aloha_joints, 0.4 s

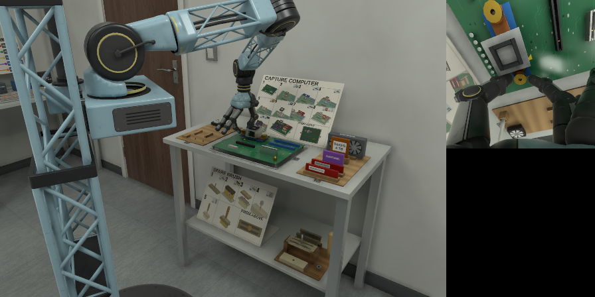R joints 0 78 58 90 -76 59 -103, 647 424 57, 0 0 -100, -100 -9 0, 29, tips 0 -27 176, 30 124 157, 0 25 178, -30 122 159. Torso joints 648. Base. Camera -48 -911 570, 37 85 -38, 91 -41 -2
[0.008, 1.366, 1.020, 1.571, -1.329, 1.036, -1.794, 0.19, 0.000, -0.027, 0.176, 0.030, 0.124, 0.157, 0.000, 0.025, 0.178, -0.030, 0.122, 0.159, 0.648, 0.000, 0.000, 0.000]

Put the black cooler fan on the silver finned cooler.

[0.011, 1.317, 1.067, 1.579, -1.284, 1.087, -1.811, 0.24, 0.000, -0.032, 0.176, 0.030, 0.125, 0.157, 0.000, 0.030, 0.179, -0.030, 0.126, 0.157, 0.647, 0.000, 0.000, 0.000]
